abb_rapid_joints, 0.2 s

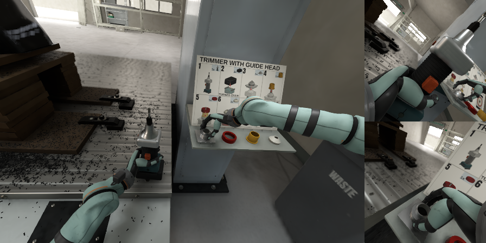R joints 87 100 -75 108 103 -42 56, 582 -335 129, 3 37 -93, 100 -7 0, 40, tips 12 13 104, 18 65 105, 4 66 105. L joints 46 10 -33 96 40 -25 88, 560 -137 99, 0 -100 0, -100 0 0, 31, tips 19 -17 103, 17 -61 104, 3 -61 104. Torso joints 119. Base. Head -24 20. Camera 242 -40 485, 71 -38 -59, -39 -91 12
T_ROB_R: MoveAbsJ [87.1,99.5,-74.9,108.3,103.4,-42.1,56.2], vmax, fine, tool0;
T_ROB_R: g_MoveTo 40.2;
T_ROB_R: Set_thumb [12.4,12.6,104.3];
T_ROB_R: Set_index [18.0,65.3,105.1];
T_ROB_R: Set_middle [3.6,65.6,105.1];
T_ROB_L: MoveAbsJ [45.7,10.0,-33.0,95.7,39.6,-24.8,87.7], vmax, fine, tool0;
T_ROB_L: g_MoveTo 31.4;
T_ROB_L: Set_thumb [18.7,-17.4,102.6];
T_ROB_L: Set_index [17.0,-61.5,104.0];
T_ROB_L: Set_middle [3.0,-61.4,104.1];
Set_torso [119.1];
Set_base [0.0,0.0,0.0];
Set_head [-24.0,20.0];

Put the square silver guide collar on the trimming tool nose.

T_ROB_R: g_MoveTo 25.3;
T_ROB_R: Set_thumb [15.5,45.9,93.4];
T_ROB_R: Set_index [17.0,42.1,98.4];
T_ROB_R: Set_middle [4.1,52.4,101.4];
T_ROB_L: g_MoveTo 36.1;
T_ROB_L: Set_thumb [14.4,-15.5,103.8];
T_ROB_L: Set_index [17.0,-63.0,104.5];
T_ROB_L: Set_middle [3.0,-63.9,104.7];
Set_base [-0.1,0.0,0.0];
